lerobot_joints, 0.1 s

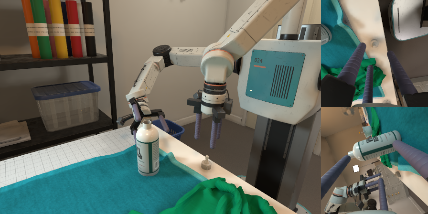R joints 91 73 66 112 18 -34 -48, 593 -158 108, 36 92 -17, 41 -32 -85, 116. L joints 155 -7 33 116 1 -46 140, 461 -3 108, 0 0 -100, -100 5 0, 62. Torso joints 592. Camera 930 368 427, -56 -75 -34, -81 59 1
{"right_j1.pos": 90.9, "right_j2.pos": 73.2, "right_j3.pos": 66.1, "right_j4.pos": 111.7, "right_j5.pos": 18.5, "right_j6.pos": -34.2, "right_j7.pos": -47.5, "right_grip.pos": 100, "left_j1.pos": 155.3, "left_j2.pos": -7.1, "left_j3.pos": 32.6, "left_j4.pos": 116.0, "left_j5.pos": 0.6, "left_j6.pos": -46.1, "left_j7.pos": 140.3, "left_grip.pos": 53, "t1.pos": 592.5}

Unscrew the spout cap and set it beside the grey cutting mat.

{"right_j1.pos": 94.0, "right_j2.pos": 76.2, "right_j3.pos": 64.6, "right_j4.pos": 112.4, "right_j5.pos": 15.9, "right_j6.pos": -37.3, "right_j7.pos": -42.8, "right_grip.pos": 100, "left_j1.pos": 157.3, "left_j2.pos": -5.6, "left_j3.pos": 33.2, "left_j4.pos": 115.1, "left_j5.pos": 2.3, "left_j6.pos": -50.6, "left_j7.pos": 141.2, "left_grip.pos": 53, "t1.pos": 592.3}
